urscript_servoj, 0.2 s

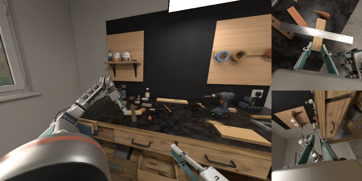R joints 79 5 -76 98 -130 16 -89, 514 299 25, 10 100 0, 0 0 -100, 20. L joints -26 74 86 93 -130 131 101, 441 697 75, 44 -20 -87, -40 -92 1, 37. Torso joints 142. Camera 202 82 372, 46 86 -20, 88 -47 0
servoj([1.3744, 0.0848, -1.3281, 1.7158, -2.2733, 0.2734, -1.5484]) # right
rq_move(220) # right
servoj([-0.4542, 1.2953, 1.5051, 1.6318, -2.2682, 2.2929, 1.7708]) # left
rq_move(190) # left
set_torso([0.142])

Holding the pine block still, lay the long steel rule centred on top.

servoj([1.3731, 0.0847, -1.3271, 1.7163, -2.2752, 0.2747, -1.5482]) # right
servoj([-0.5267, 1.2577, 1.6259, 1.5236, -2.3752, 2.3756, 1.6298]) # left
rq_move(254) # left
